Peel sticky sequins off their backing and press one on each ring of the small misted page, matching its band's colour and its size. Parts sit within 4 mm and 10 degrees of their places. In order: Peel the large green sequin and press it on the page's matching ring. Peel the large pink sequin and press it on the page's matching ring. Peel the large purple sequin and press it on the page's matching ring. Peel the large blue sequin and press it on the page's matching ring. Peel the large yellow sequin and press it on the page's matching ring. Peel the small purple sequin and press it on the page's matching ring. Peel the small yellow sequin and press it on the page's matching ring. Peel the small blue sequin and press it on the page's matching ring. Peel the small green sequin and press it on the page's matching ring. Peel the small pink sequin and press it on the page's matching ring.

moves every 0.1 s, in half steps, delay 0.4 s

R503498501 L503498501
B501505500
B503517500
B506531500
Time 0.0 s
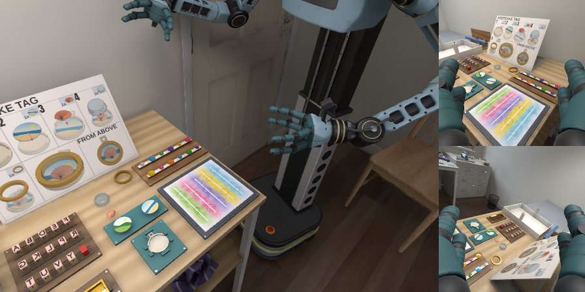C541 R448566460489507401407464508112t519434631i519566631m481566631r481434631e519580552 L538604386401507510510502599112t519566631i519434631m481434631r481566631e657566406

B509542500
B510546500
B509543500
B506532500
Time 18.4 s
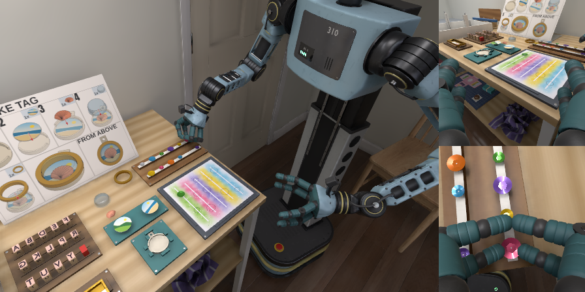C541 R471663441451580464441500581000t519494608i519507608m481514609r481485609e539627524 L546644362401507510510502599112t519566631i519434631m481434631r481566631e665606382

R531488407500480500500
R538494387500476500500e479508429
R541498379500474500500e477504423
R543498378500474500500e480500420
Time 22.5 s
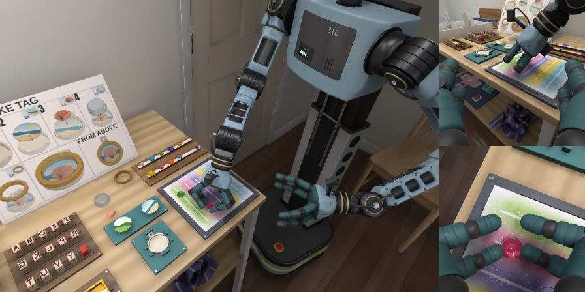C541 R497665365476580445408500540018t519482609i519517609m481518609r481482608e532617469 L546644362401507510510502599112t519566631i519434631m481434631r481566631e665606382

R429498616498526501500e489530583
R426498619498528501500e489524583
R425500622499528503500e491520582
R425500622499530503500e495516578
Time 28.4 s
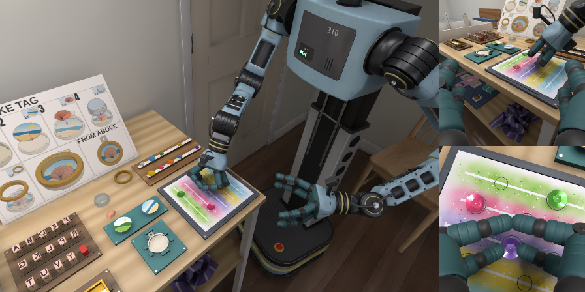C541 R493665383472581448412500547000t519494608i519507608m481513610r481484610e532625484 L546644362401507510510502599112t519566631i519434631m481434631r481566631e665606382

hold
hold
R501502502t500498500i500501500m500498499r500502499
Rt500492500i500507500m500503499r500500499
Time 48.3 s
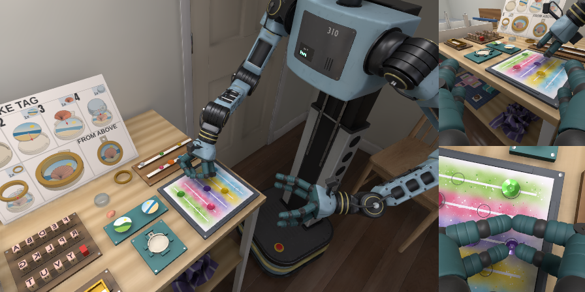C541 R483663393468582452417499555000t519493608i519507608m481511609r481489609e530625490 L546644362401507510510502599112t519566631i519434631m481434631r481566631e665606382

Rt500499501i500501501m500497498r500503498
R502502504
R500506504
R499508503
R499510503t500502498i500497498m500494496r500506496
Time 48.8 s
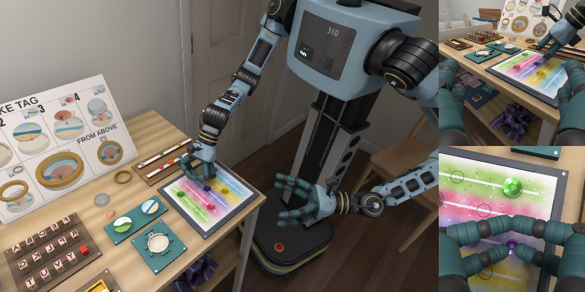C541 R483664392468581452417500555000t519494607i519506607m481511610r481489609e530625490 L546644362401507510510502599112t519566631i519434631m481434631r481566631e665606382

R501508502t500504497i500494496m500491494r500509494
hold
Rt500501500i500499499m500495497r500505497
Rt500499501i500501500m500497498r500503498
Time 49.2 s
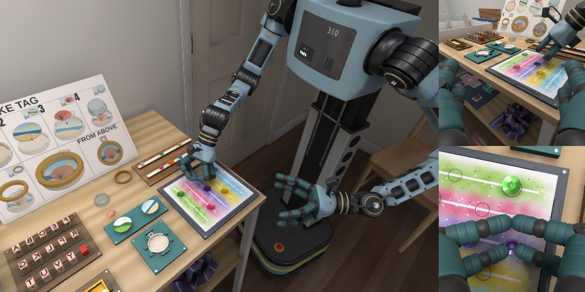C541 R483665393468581452417500555000t519493608i519507608m481511610r481489609e530626490 L546644362401507510510502599112t519566631i519434631m481434631r481566631e665606382

hold
hold
hold
R502502504
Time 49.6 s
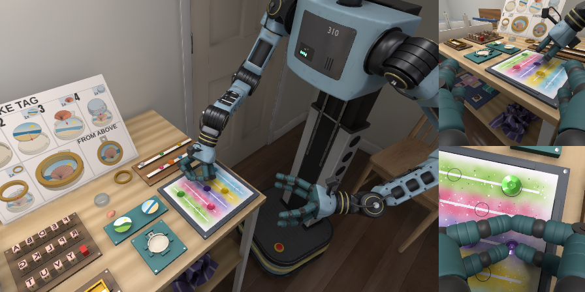C541 R483666393468581452417500555000t519494608i519506607m481511609r481489609e530626490 L546644362401507510510502599112t519566631i519434631m481434631r481566631e665606382

R501500502t500496500i500504500m500500499r500499499
Rt500493501i500507501m500504500r500496500
R501498502t500492500i500508501m500505500r500495500
R502484504t500495500m500506501r500495501
R500470506498502501500m500503500
R491464525498506501500r500499500
R481468547498512501500
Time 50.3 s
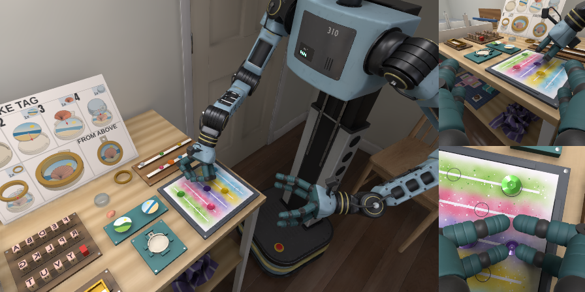C541 R483666393468582452417500555005t519489609i519510608m481511608r481488608e530626490 L546644362401507510510502599112t519566631i519434631m481434631r481566631e665606382

R467478577498518501500
R456488598498522501500e502508568
R450496614499526503500e504506578
R448500619499528503500e507504579
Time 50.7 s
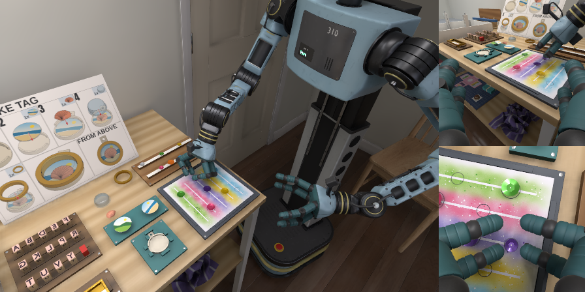C541 R483662394467581452417500556015t519484609i519516609m481516609r481484609e530626491 L546644362401507510510502599112t519566631i519434631m481434631r481566631e665606382

R448500621499528503500e512502577
R449502617497528503500e515500572
R456504603499526503500e514498559
R465506582499520503500
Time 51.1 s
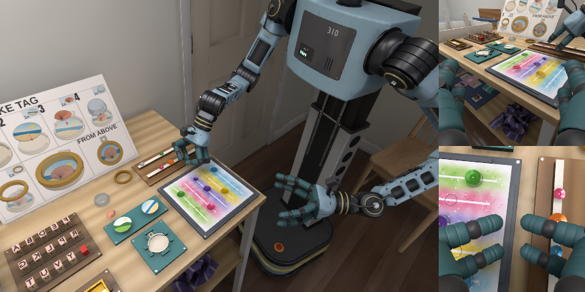C541 R476659408461580455424500565015t519484609i519516609m481516609r481484609e530627501 L546644362401507510510502599112t519566631i519434631m481434631r481566631e665606382

R480514552
R491522525501506502500
R499520509
R501512502
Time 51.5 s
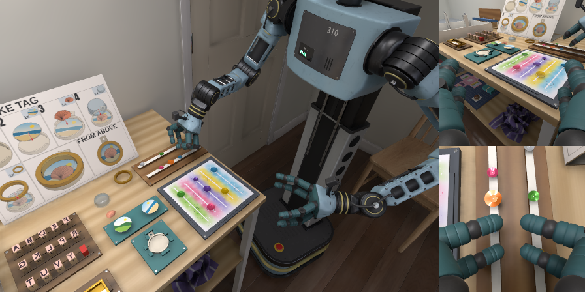C541 R467660428453579460436501577015t519484609i519516609m481516609r481484609e532627514 L546644362401507510510502599112t519566631i519434631m481434631r481566631e665606382

hold
hold
hold
R501498502
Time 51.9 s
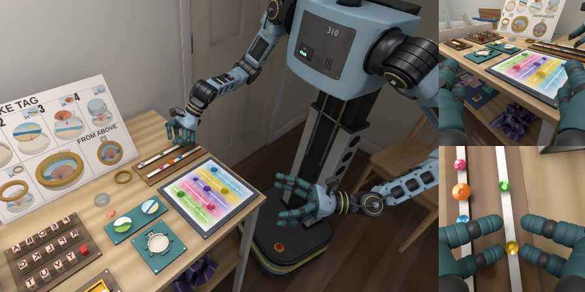C541 R464663434451579463440500580015t519484609i519516609m481516609r481484609e534627517 L546644362401507510510502599112t519566631i519434631m481434631r481566631e665606382

hold
Rt500505500i500495500m500495500r500505500
hold
R501498502t500505500i500495500m500495500r500505500
Rt500505500i500495500m500495500r500505500
Rt500505500i500495500m500495500r500505500
Rt500505500i500495500m500497500r500499500
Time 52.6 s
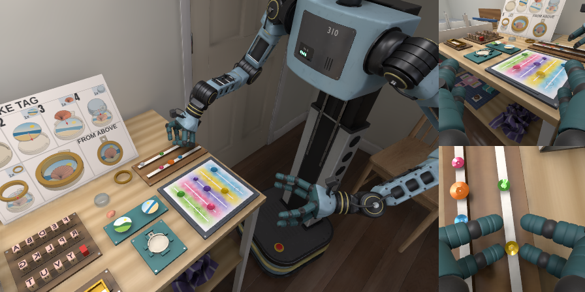C541 R464663434451579463440500580013t519485609i519515609m481516609r481485609e534627517 L546644362401507510510502599112t519566631i519434631m481434631r481566631e665606382

Rt500502500i500497500m500499499r500501499
Rt500500499i500499498m500497497r500504497
Ri500499498
hold
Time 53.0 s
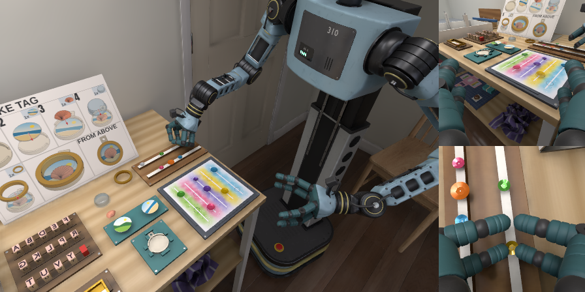C541 R464663434451579463440500580000t519492609i519509609m481511610r481489610e534627517 L546644362401507510510502599112t519566631i519434631m481434631r481566631e665606382

R501498502r500504498
R501494502
R501490502
R501484502
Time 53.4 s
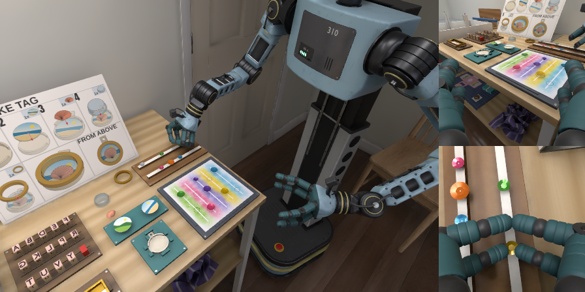C541 R464663434451579463440500580000t519493608i519507608m481511610r481489610e534627517 L546644362401507510510502599112t519566631i519434631m481434631r481566631e665606382

R509482490500496500500
R525482470500492500500
R545486442501484497500
R564492415501476497500e494504459
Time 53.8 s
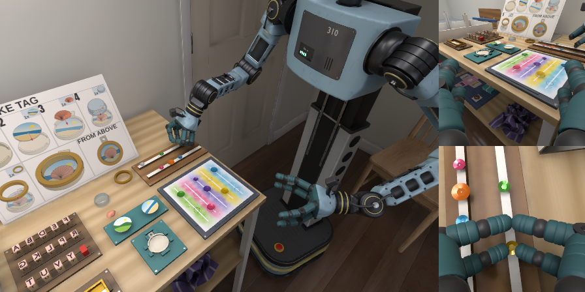C541 R464662434451579463440500580000t519493608i519507608m481511610r481489610e534627517 L546644362401507510510502599112t519566631i519434631m481434631r481566631e665606382

R577498399503468497500e492504449
R584498389503466497500e493502442
R586502389503466497500t500502499i500497498m500494496r500506496e497502434
R588504388501466497500t500504497i500494495m500491493r500509493e498500432
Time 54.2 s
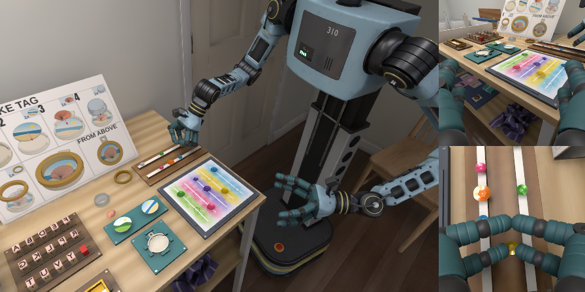C541 R468660428453579461436500576000t519493608i519507608m481511610r481489610e534628515 L546644362401507510510502599112t519566631i519434631m481434631r481566631e665606382

R579508398501468497500t500501499i500498499m500495497r500505497
R568510413501472497500t500499500i500501500m500497498r500503498
R549514441501480497500i500501500
R528520469
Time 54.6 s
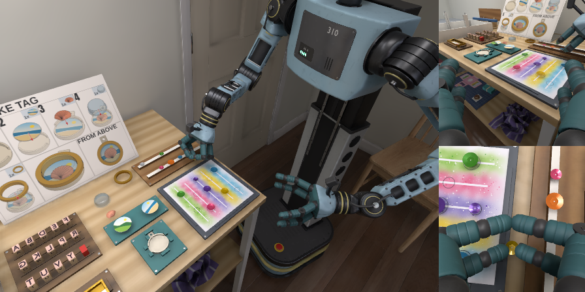C541 R483660409463581455422500563000t519494608i519507608m481511610r481489610e533628505 L546644362401507510510502599112t519566631i519434631m481434631r481566631e665606382

R511518491t500501500i500498499m500495497r500505497
R503512501t500503498i500495497m500492495r500508495
Rt500504498i500494496m500491494r500509494
Rt500503498i500496497m500493495r500507495
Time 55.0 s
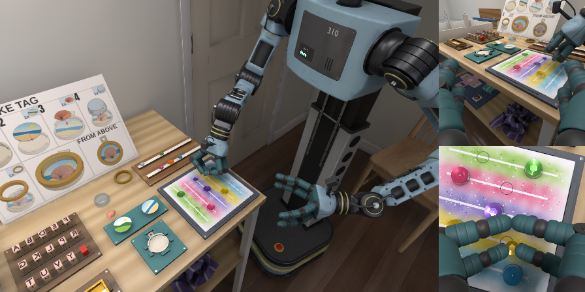C541 R494662395471582451414500550000t519493608i519507608m481511610r481489610e533628495 L546644362401507510510502599112t519566631i519434631m481434631r481566631e665606382

Rt500500501i500501501m500497498r500503498
hold
Rt500499500i500501500
R499502503i500499500
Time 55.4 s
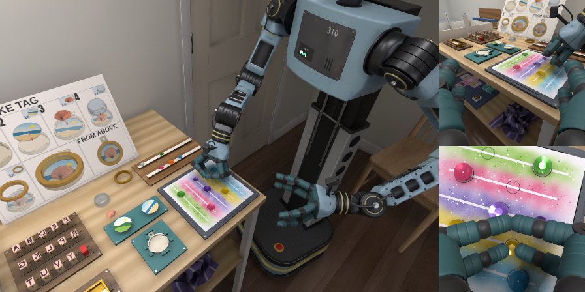C541 R495664394472582450413500550000t519494608i519506607m481511610r481489610e534628494 L546644362401507510510502599112t519566631i519434631m481434631r481566631e665606382

R499506503t500501499i500498498m500495497r500505497
R499510503t500503498i500495497m500492495r500508495
R501510502t500504497i500494495m500491493r500509493
Rt500502498i500496497m500493495r500507495
Rt500500501i500501501m500497498r500503498
Ri500501501
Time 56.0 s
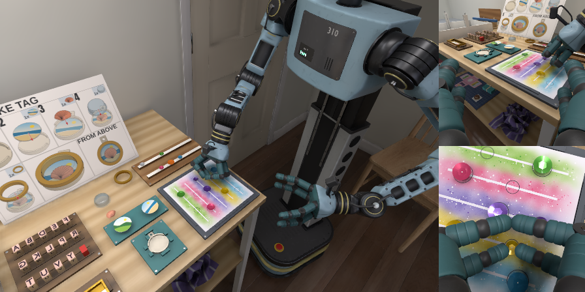C541 R494665394472582450413500550000t519493608i519507608m481511610r481489610e534628494 L546644362401507510510502599112t519566631i519434631m481434631r481566631e665606382

hold
hold
R501502502t500499499
Rt500496500i500503500m500500499r500499499
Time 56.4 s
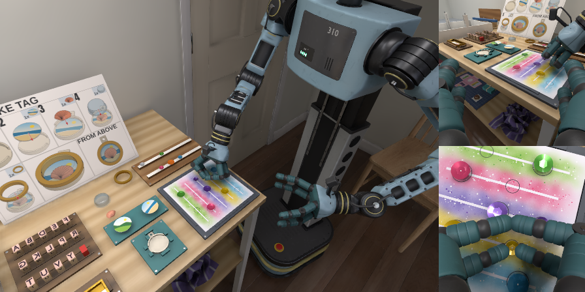C541 R494666394472582450413500550000t519493608i519507608m481511609r481489609e534628494 L546644362401507510510502599112t519566631i519434631m481434631r481566631e665606382

R501500502t500492501i500507501m500504500r500496500
R501498502t500492501i500508501m500505500r500495500
R501484502m500505500r500495500
R498470505m500503500r500497500
R482464518498506501500i500502500
R461468536497512503500
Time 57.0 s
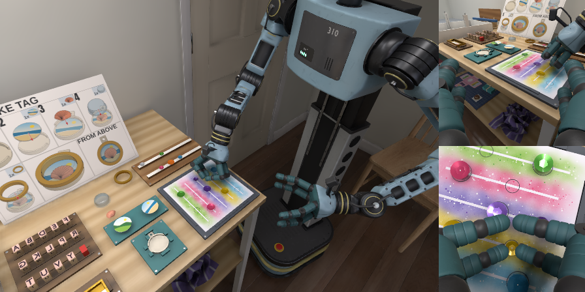C541 R494666394472582450413500550004t519489609i519510609m481511609r481488608e534628494 L546644362401507510510502599112t519566631i519434631m481434631r481566631e665606382

R435480557497520503500e487498536
R417490576495526504500e484498546
R405496585495530504500
R403500586495530504500
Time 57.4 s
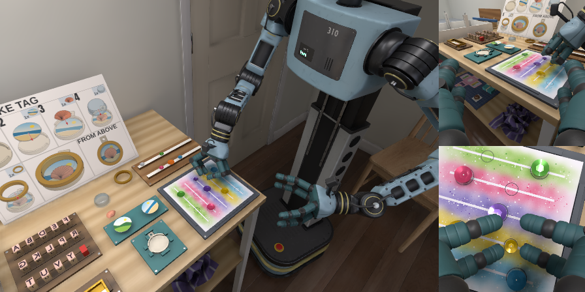C541 R494662395471582450414500550015t519484609i519515609m481516609r481484609e534628494 L546644362401507510510502599112t519566631i519434631m481434631r481566631e665606382

R415502576495526504500
R432504561497522503500
R460514538
R482522518
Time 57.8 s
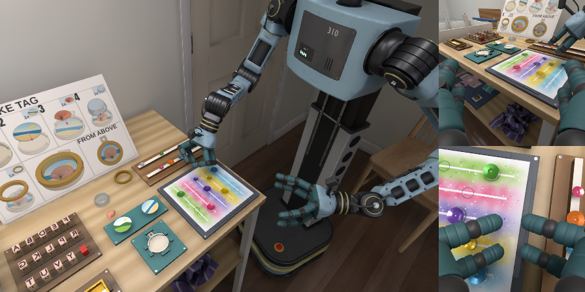C541 R480660405463580453421500562016t519484609i519516609m481516609r481484609e531628501 L546644362401507510510502599112t519566631i519434631m481434631r481566631e665606382

R497520508
hold
hold
hold
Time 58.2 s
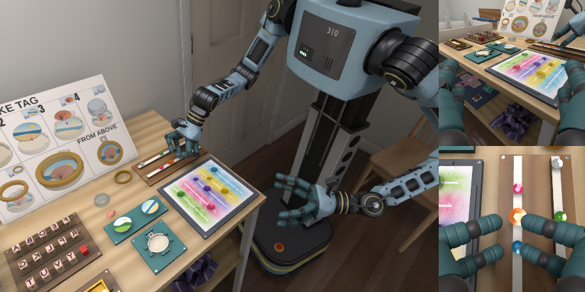C541 R467661416456578456430501571016t519484609i519516609m481516609r481484609e530627505 L546644362401507510510502599112t519566631i519434631m481434631r481566631e665606382

Rt500505500i500495500m500495500r500505500
hold
Rt500505500i500495500m500495500r500505500
Rt500505500i500495500m500495500r500505500
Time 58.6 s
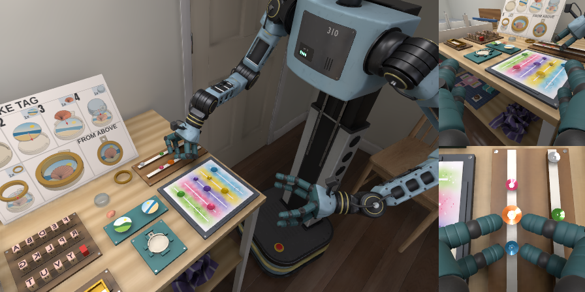C541 R467663417455578457430500572016t519484609i519516609m481516609r481484609e531628506 L546644362401507510510502599112t519566631i519434631m481434631r481566631e665606382

Rt500505500i500495500m500495500r500505500
Rt500505500i500495500m500497500r500500501
Rm500499499r500501499
Rt500501498i500498498m500496497r500503497
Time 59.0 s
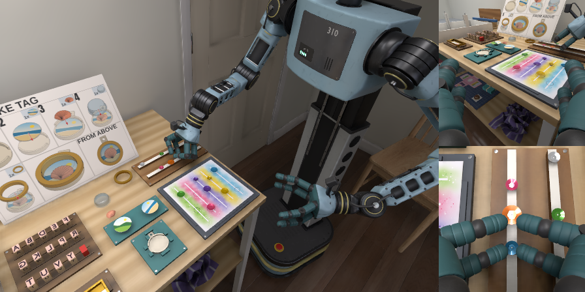C541 R467663417455578457430500572006t519489609i519511609m481512609r481488609e531628506 L546644362401507510510502599112t519566631i519434631m481434631r481566631e665606382

Rt500500498m500497497
R500498500i500499498
R500494500
R501486502
